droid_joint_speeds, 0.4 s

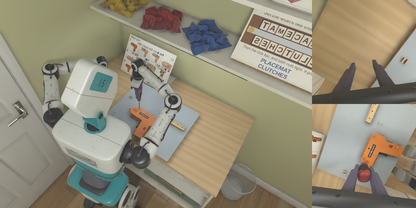R joints 104 9 -89 76 103 -97 152, 482 -6 215, 0 0 -100, -100 -10 0, 32. L joints 99 46 -105 88 -83 82 -107, 515 270 92, 0 0 -100, 53 -85 0, 55. Torso joints 375. Base. Camera -336 -453 1342, 56 22 -79, 42 -91 4

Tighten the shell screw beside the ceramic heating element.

[0.03, 0.00, -0.05, 0.00, 0.05, 0.04, 0.32, 0.83, 0.00, 0.00, 0.00, 0.00, 0.00, 0.00, 0.00, 0.57, 0.001, 0.000, 0.000, 0.000]
